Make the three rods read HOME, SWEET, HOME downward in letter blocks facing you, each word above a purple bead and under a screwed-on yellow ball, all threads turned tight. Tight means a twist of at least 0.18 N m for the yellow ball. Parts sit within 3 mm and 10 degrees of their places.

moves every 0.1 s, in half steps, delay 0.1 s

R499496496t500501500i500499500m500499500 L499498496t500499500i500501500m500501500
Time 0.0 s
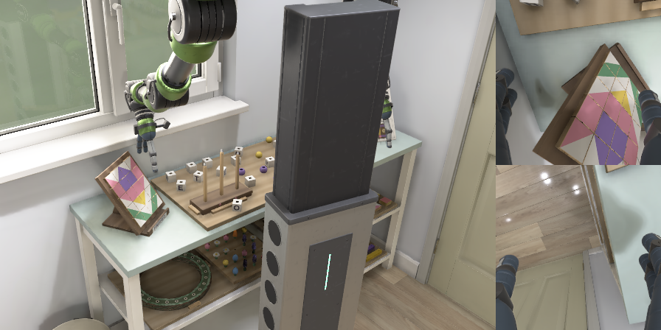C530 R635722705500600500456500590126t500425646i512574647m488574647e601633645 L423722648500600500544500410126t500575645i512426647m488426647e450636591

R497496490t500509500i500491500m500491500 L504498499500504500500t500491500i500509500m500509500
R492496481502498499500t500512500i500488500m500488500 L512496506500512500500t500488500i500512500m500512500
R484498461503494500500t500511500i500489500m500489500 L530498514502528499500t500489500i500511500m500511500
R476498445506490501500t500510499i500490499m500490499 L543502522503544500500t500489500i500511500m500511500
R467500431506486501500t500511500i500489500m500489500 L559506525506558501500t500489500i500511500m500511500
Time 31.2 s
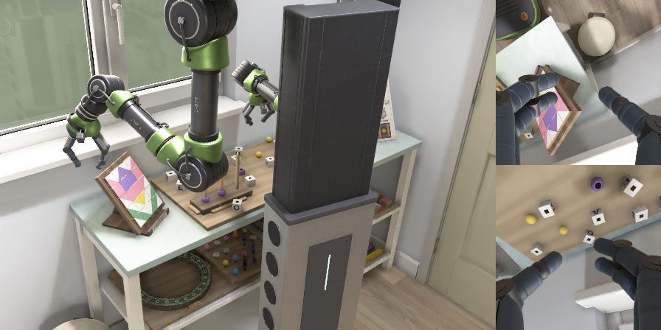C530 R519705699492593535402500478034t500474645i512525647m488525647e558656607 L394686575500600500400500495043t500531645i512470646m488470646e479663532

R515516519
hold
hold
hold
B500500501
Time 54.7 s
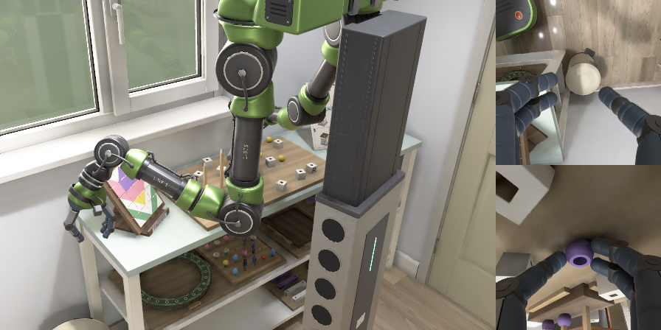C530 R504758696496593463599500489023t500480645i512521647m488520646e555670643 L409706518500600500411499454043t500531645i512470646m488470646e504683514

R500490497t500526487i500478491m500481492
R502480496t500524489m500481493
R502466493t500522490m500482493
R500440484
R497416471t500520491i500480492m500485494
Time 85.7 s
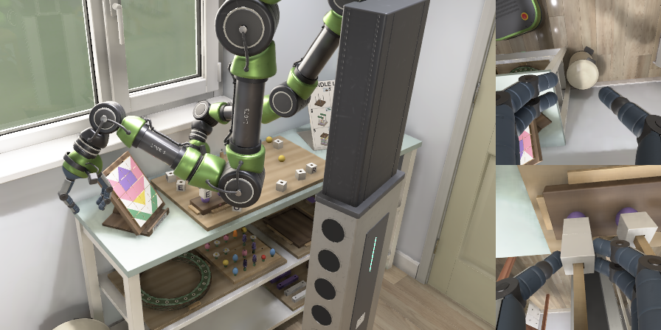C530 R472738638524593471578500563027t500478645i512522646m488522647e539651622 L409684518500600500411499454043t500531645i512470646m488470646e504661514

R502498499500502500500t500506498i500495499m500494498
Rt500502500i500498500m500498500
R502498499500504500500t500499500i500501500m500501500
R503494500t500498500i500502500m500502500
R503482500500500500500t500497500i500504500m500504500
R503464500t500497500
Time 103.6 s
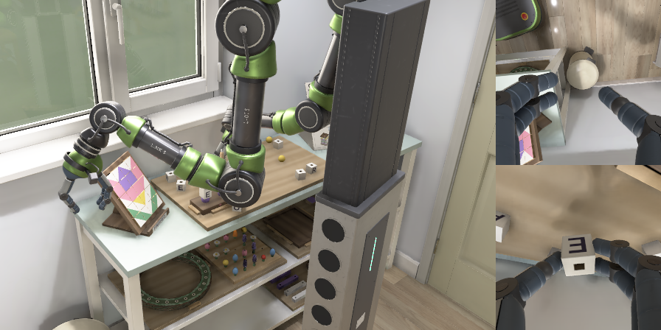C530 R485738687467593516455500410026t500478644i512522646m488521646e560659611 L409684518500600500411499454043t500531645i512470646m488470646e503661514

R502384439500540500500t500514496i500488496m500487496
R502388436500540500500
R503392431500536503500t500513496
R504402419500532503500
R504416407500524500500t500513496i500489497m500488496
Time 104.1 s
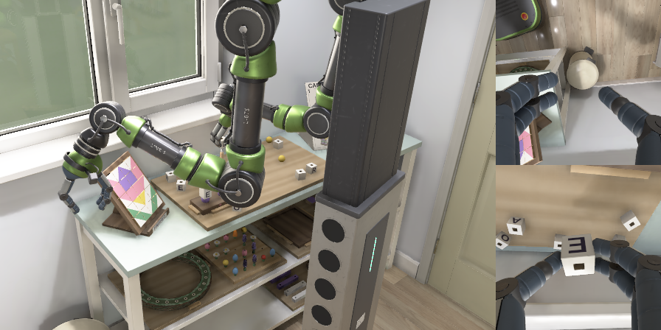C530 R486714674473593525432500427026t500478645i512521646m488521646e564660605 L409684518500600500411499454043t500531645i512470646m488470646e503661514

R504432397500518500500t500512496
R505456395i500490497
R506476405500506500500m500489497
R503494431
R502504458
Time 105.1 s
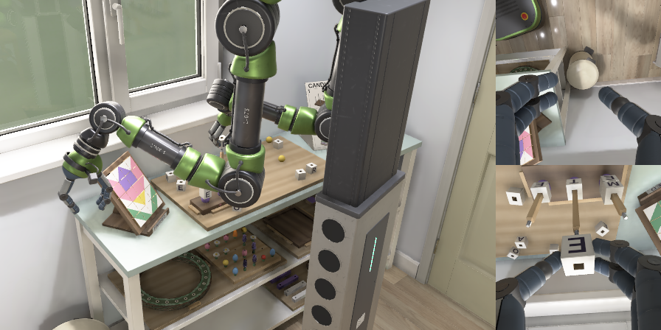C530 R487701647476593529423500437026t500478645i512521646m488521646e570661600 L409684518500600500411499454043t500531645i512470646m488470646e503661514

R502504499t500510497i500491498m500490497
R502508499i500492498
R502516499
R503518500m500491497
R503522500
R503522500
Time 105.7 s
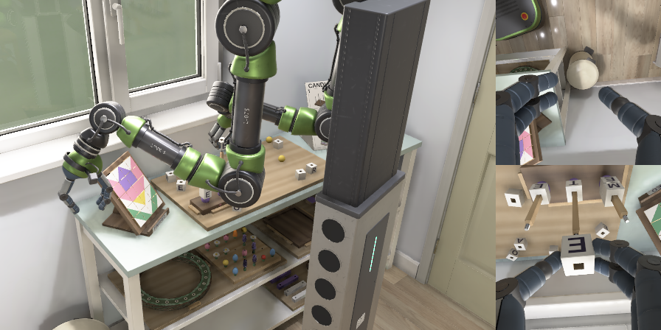C530 R487704647476593529423500437027t500478645i512521646m488521646e570661600 L409684518500600500411500454043t500531645i512470646m488470646e503661514

R502520499
R502518499
R502516499
R503518500
R503524500
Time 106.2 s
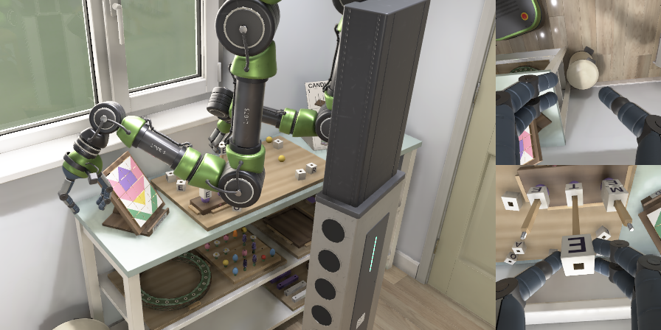C530 R487708647476593529423500437027t500478645i512521646m488521646e570661600 L409684518500600500411499454043t500531645i512470646m488470646e503661514

R503534500
R502548499
R502560499
R502578499
R502588499498500501500
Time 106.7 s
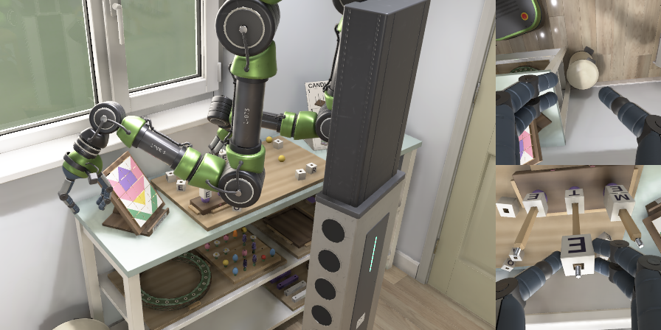C530 R487717647476593529423500437027t500478645i512521646m488521646e570661600 L409684518500600500411499454043t500531645i512470646m488470646e503661514

R502588499
R502576499
R502556499500500500500
R502538499
R502524499
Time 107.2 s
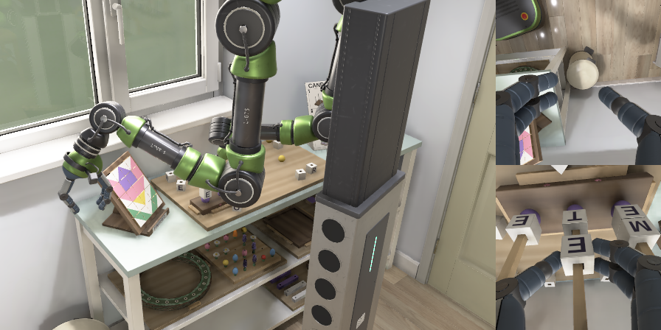C530 R487734647476593528422499437027t500478645i512521646m488521646e568661601 L409684518500600500411499454043t500531645i512470646m488470646e503661514

R502518499
hold
R502506499
hold
hold
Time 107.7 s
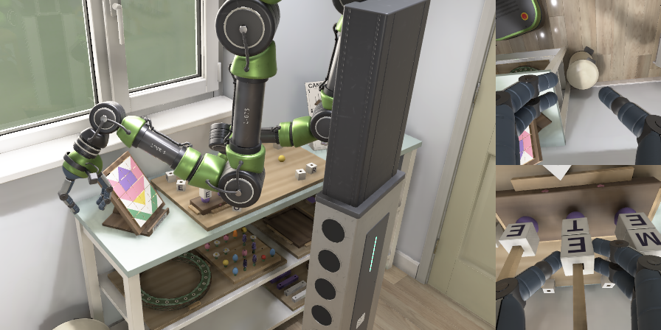C530 R487738647476593528422499437027t500477645i512521646m488521646e567661601 L409684518500600500411499454043t500531645i512470646m488470646e503661514

hold
R502498499500502500500t500505499i500496499m500495499
Rt500501500i500499500m500499500
Rt500499500i500502500m500502500
R503494500498502501500t500498500i500503500m500503500
R503480500500500500500t500497500i500504500m500504500
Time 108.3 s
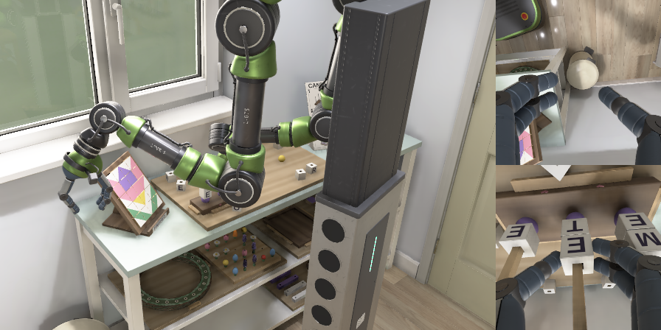C530 R487738647476593528422499437029t500476645i512522647m488522647e567661601 L409684518500600500411500454043t500531645i512470646m488470646e503661514

R503460500500498500500
R502428499i500503500
R503398500t500499500m500502500
R503374500t500499500
R504366502
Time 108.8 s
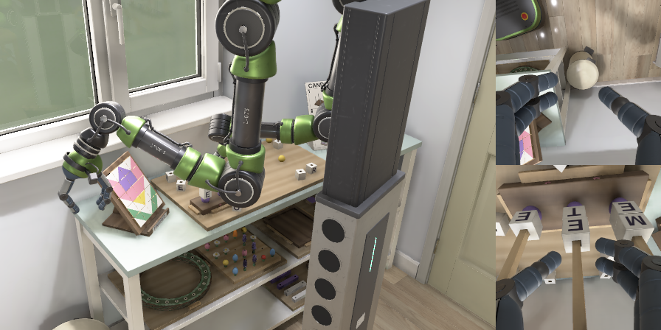C530 R487727647476593528422499437036t500473645i512526647m488526647e569661601 L409684518500600500411500454043t500531645i512470646m488470646e503661514

R512376506498504501500
R527398514498508501500
R552446530495514504500
R577492541493520508500
R597532553490530510500
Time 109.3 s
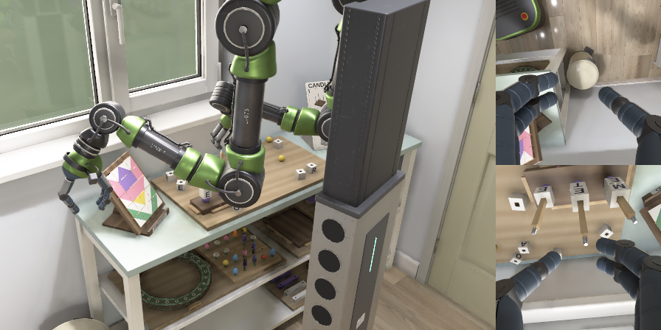C530 R490704649476593528420497440037t500472645i512527647m488527647e572661600 L409684518500600500411500454043t500531645i512470646m488470646e503661514

R605552556486540514500
R609562558480554516500
R609566558475566520500
R609566561472576523500
R609568561469584522500
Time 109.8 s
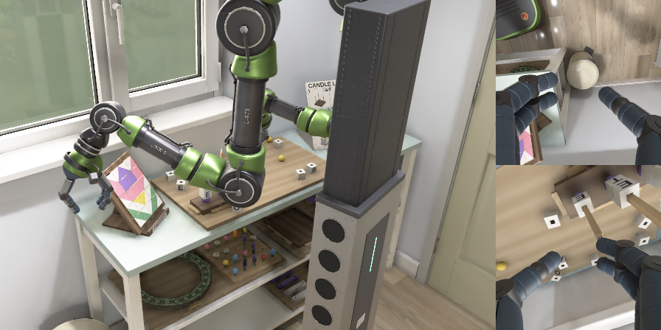C530 R512714661474594524407482469037t500472645i512527647m488527647e581661595 L409684518500600500411499454043t500531645i512470646m488470646e503661514

R609566561469586522500
R609566558468586521500
R611564557467586519500
R610564560467588519500
R610564560465588518500
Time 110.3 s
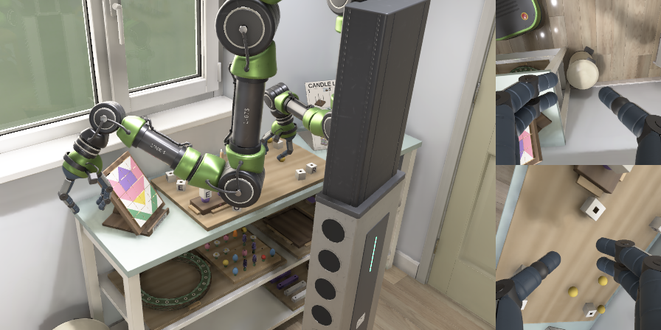C530 R535729674471594518412467535037t500472645i512527647m488527647e577661595 L409684518500600500411500454043t500531645i512470646m488470646e503661514

R608566560464586516500
R602568556466580515500
R592568549470572511500
R569558537478554508500
R546544522485536504500
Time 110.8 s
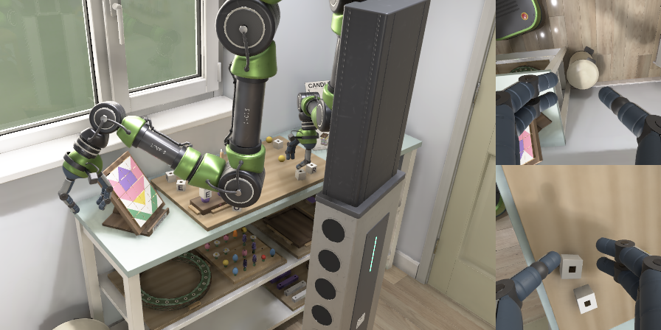C530 R557743687469594512456474586037t500472645i512527647m488527647e573660614 L409684518500600500411500454043t500531645i512470646m488470646e503661514

R523526510
hold
hold
hold
R500498497500500500500
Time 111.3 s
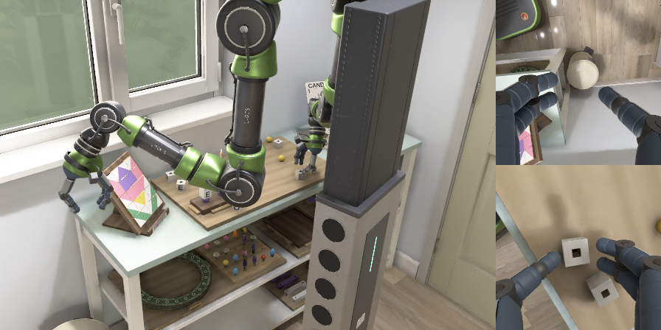C530 R563750690469594511470480593037t500472645i512527647m488527647e575658622 L409684518500600500411499454043t500531645i512470646m488470646e503661514

R502500499t500497500i500503500m500503500
R502508499
R500516500t500497500
R499524498
R499528498
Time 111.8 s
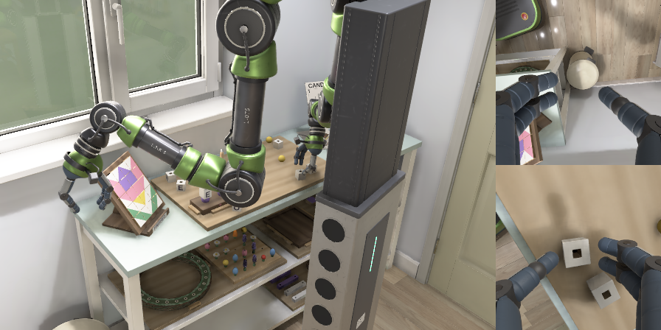C530 R563751690469594511471480593043t500470646i512529647m488529647e575658622 L409684518500600500411499454043t500531645i512470646m488470646e503661514

R500528497
R502524499
R502516499
R502512499
hold
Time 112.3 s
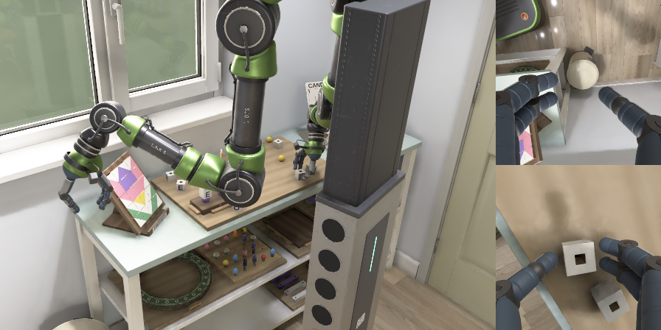C530 R563756690469594511470480593044t500469646i512530647m488530647e575657626 L409684518500600500411499454043t500531645i512470646m488470646e503661514

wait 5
R500498497
hold
hold
hold
R500500497t500505500i500495500m500495500
R502502499
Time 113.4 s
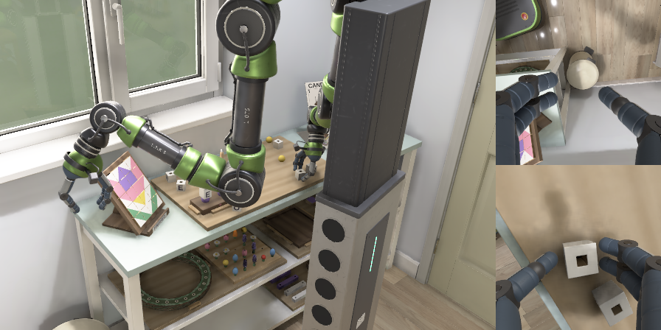C530 R562757690469594511470480593043t500469646i512530647m488530647e575657626 L409684518500600500411499454043t500531645i512470646m488470646e503661514

Rt500505500i500495500m500495500
R502502499t500505500i500495500m500495500
Rt500504499i500497499m500497499
R502498499t500514496i500489497m500489497
R502494499t500504499i500497499m500497499
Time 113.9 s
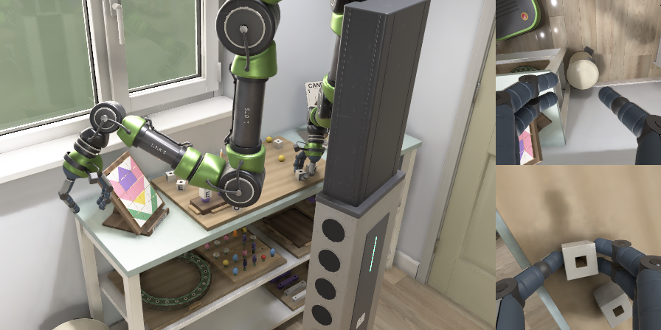C530 R563758690469594511470480593030t500476645i512523646m488523646e575657627 L409684518500600500411499454043t500531645i512470646m488470646e503661514

R502490499502498499500t500512496i500490497m500490497
R500480497502496499500t500520492i500484495m500484495
R496470495503490497500t500522491i500483494m500483494
R489456493507472492500t500521492i500484495
R482448491513452484500t500519492m500484495
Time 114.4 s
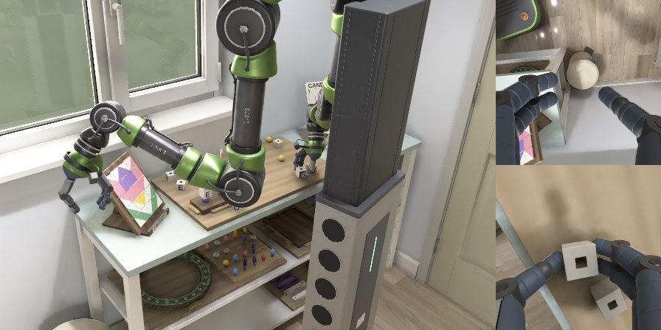C530 R562754690469595511467479592026t500478644i512522646m488522646e574658624 L409684518500600500411499454043t500531645i512470646m488470646e503661514

R474452487518426478500t500519493
R469462484520410474500t500518493i500485495m500485495
R465470482519400472500
R465474482519396472500
R465476482516396472500
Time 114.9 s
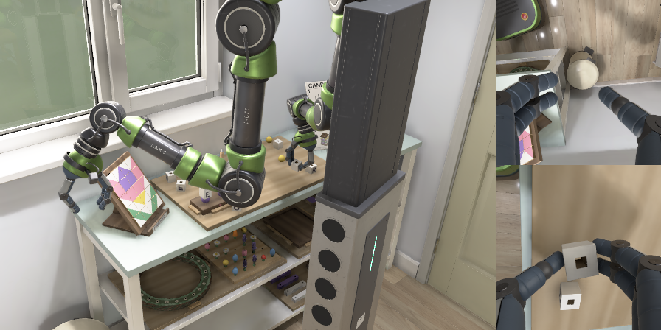C530 R556746687481598508418479554026t500478644i512522646m488522646e572660613 L409684518500600500411499454043t500531645i512470646m488470646e503661514

R465476482513394471500
R465474482509394472500
R464474481504394473500
R455468477503394475500
R445462473498394476500
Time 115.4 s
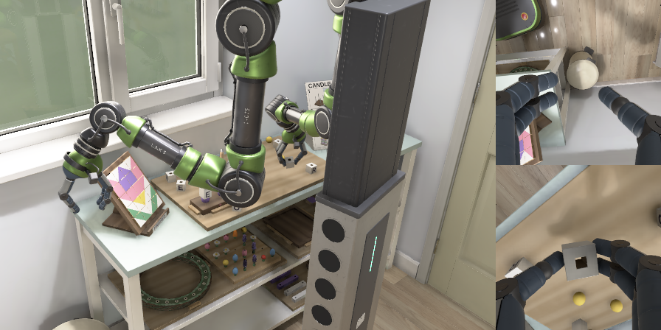C530 R549740683496600506403497477026t500478644i512522646m488522646e573661603 L409684518500600500411499454043t500531645i512470646m488470646e503661514

R430450464495394475500
R416442457493394475500
R407434452490394478500
R400432450485394479500
R400430450481394480500
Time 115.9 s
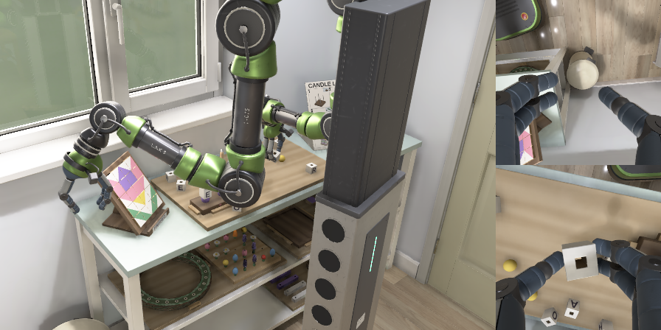C530 R532729675511599504449509414026t500478644i512522646m488522646e577661597 L409684518500600500411499454043t500531645i512470646m488470646e503661514

R397430450478394479500
R398430451475396479500
R400432450472398479500
R405442453471404480500
R415454458471412483500
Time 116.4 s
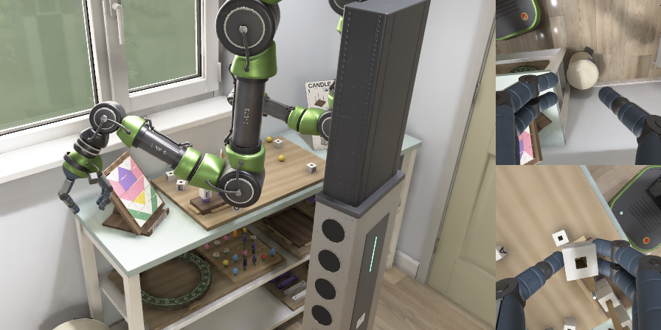C530 R510714664526597502525495403026t500478644i512522646m488522646e575661599 L409684518500600500411499454043t500531645i512470646m488470646e503661514

R436474469476434489500
R460490479484458493500
R483500488490480498500
hold
hold
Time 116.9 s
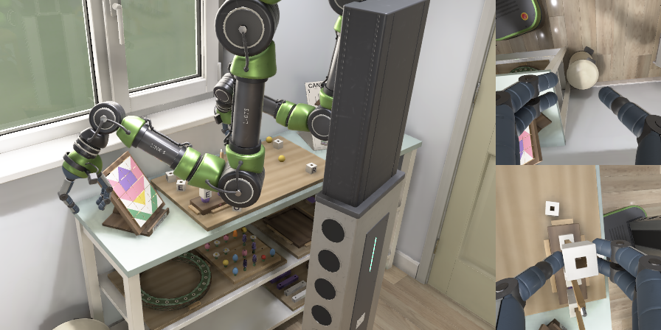C530 R499710658533594501559480422026t500478644i512522646m488522646e567661603 L409684518500600500411500454043t500531645i512470646m488470646e503661514

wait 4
R503500500
hold
hold
R503504503501502502500
R504510505501504502500
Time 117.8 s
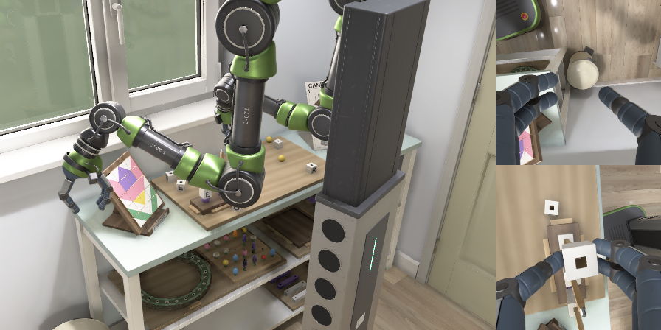C530 R499710658533594500559479422026t500478644i512522646m488522646e567661603 L409684518500600500411499454043t500531645i512470646m488470646e503661514

R505516506500506503500
R505518503500504503500
R504520502
R503522500
R502520499
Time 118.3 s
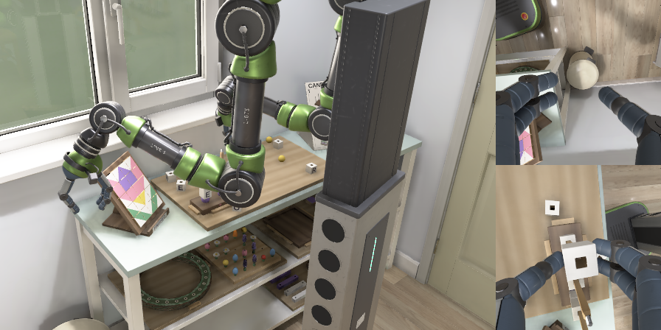C530 R500713659532595499557480420026t500478644i512522646m488522646e568661603 L409684518500600500411499454043t500531645i512470646m488470646e503661514

R502518499
R502516499
R503518500
R503524500
R503532500
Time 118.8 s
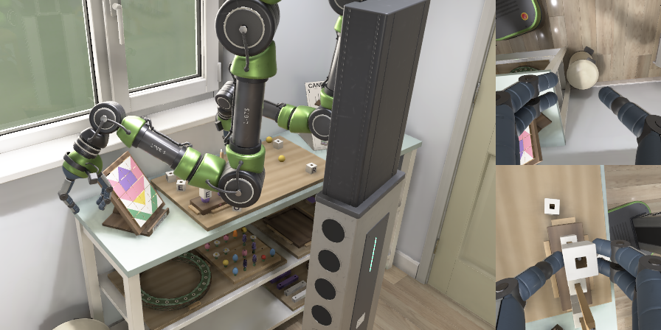C530 R500718659532595499557480420026t500478644i512522646m488522646e568661603 L409684518500600500411499454043t500531645i512470646m488470646e503661514

R502546499
R502558499
R502568499
R503572500
R503560500
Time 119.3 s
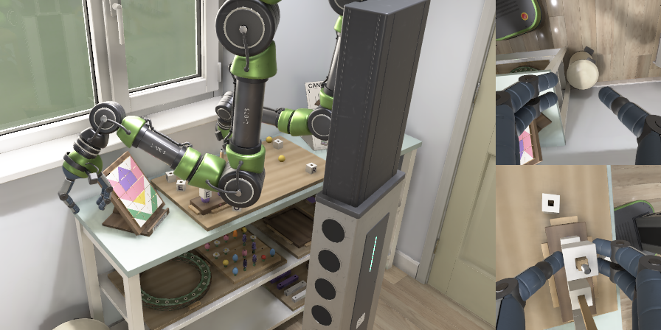C530 R500728659532595499557480420026t500478644i512522646m488522646e567661604 L409684518500600500411499454043t500531645i512470646m488470646e503661514

R503546500
R502530499
R502520499
R502512499
hold
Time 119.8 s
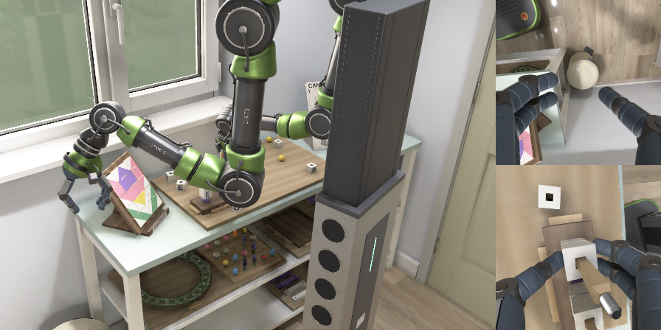C530 R500738659532595499557480420026t500478644i512522646m488522646e565661604 L409684518500600500411499454043t500531645i512470646m488470646e503661514

R500502500
hold
R503500500
R503500500
hold
Rt500513496i500488497m500488497
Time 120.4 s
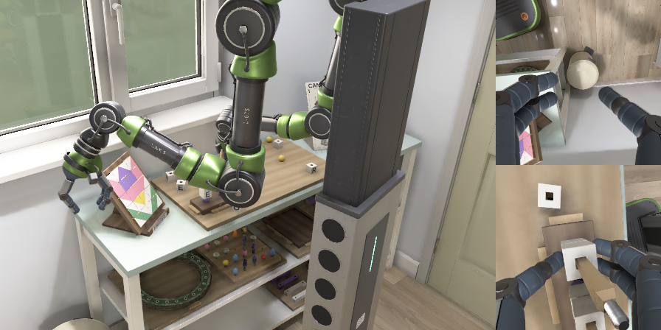C530 R500739659531595500557481420026t500478644i512522646m488522646e565661605 L409684518500600500411499454043t500531645i512470646m488470646e503661514

R502500499500502500500t500504499i500496499m500496499
Rt500499500i500501500m500501500
R502498499500504500500t500498500i500502500m500502500
R503496500t500497500i500503500m500503500
R504484502500500500500t500496500i500504500m500504500
R508468507t500494500i500505500m500505500
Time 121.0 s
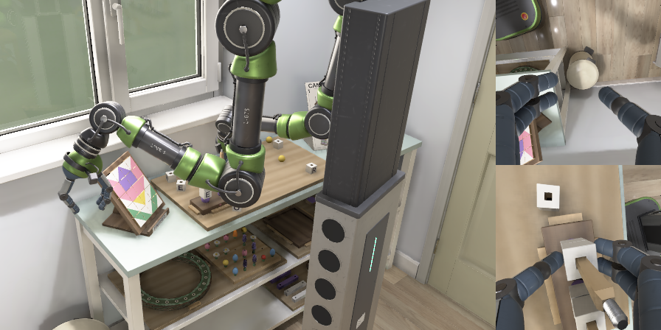C530 R500739659531595499556481419031t500476645i512524646m488524646e565661605 L409684518500600500411499454043t500531645i512470646m488470646e503661514

R517442517501498502500
R531422532501500502500
R546410550501504502500t500499501
R551410566503506503500t500499501
R544418580503514507500
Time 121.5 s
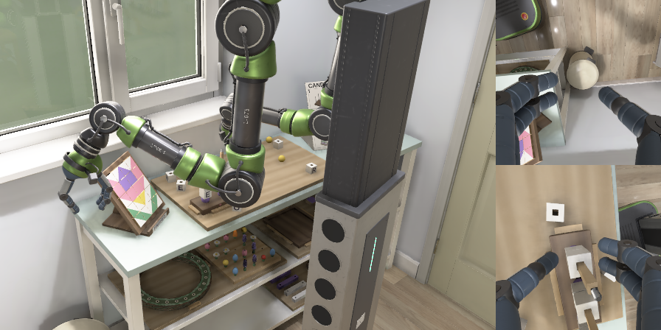C530 R504727664531595500556482419042t500470645i512529646m488529646e569661603 L409684518500600500411500454043t500531645i512470646m488470646e503661514

R529428590506520511500
R508440596509530514500
R493450599509534518500
R484456601509538521500
R481458600509540521500
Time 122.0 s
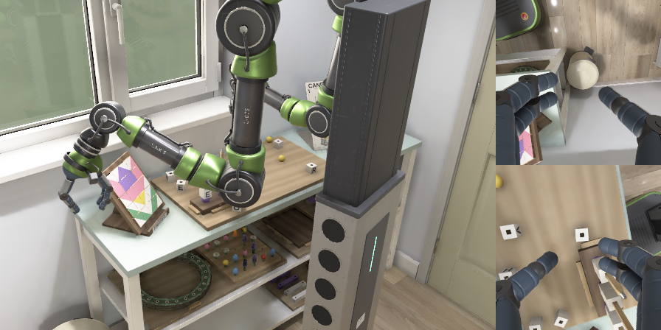C530 R509712683522598499544489411043t500469646i512529646m488529646e566660608 L409684518500600500411499454043t500531645i512470646m488470646e503661514

R479458602508542522500
R480462599506540521500
R481470590505536519500
R485480579504532517500
R490494557503524513500
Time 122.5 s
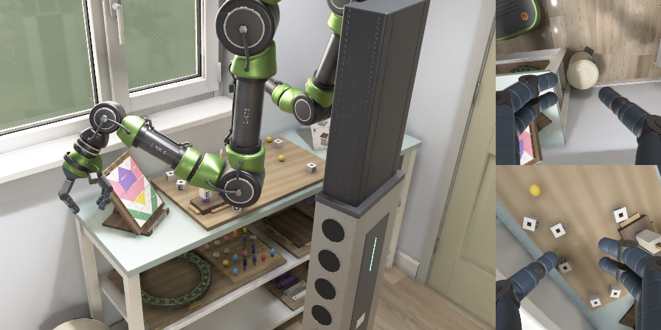C530 R504704705506600500516499401043t500469646i512529646m488529646e557657621 L409684518500600500411499454043t500531645i512470646m488470646e503661514

R493504536502516509500
R497506515
hold
hold
hold
